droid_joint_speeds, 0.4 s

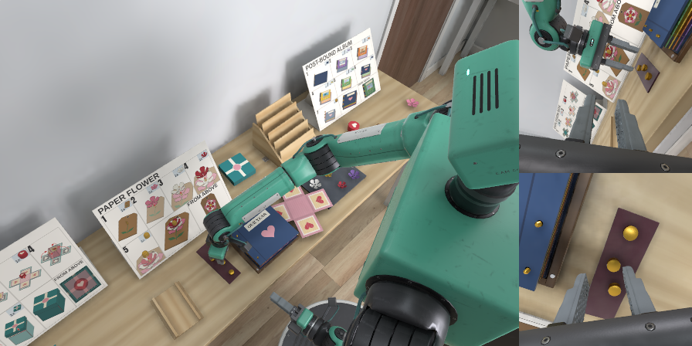R joints 45 6 -82 62 -132 72 -135, 545 20 853, 0 -1 -100, -26 97 -1, 40. L joints -19 24 -57 92 68 57 41, 317 86 919, 99 -16 -3, -5 -15 -99, 23. Torso joints 911. Base. Camera 192 444 2068, 27 -52 -81, -88 -48 1

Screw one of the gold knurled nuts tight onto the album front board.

[-0.02, -0.08, -0.02, -0.13, -0.01, -0.06, -0.02, 0.75, 0.00, 0.00, 0.00, 0.00, 0.00, 0.00, 0.00, 0.79, 0.000, 0.000, 0.000, 0.000]
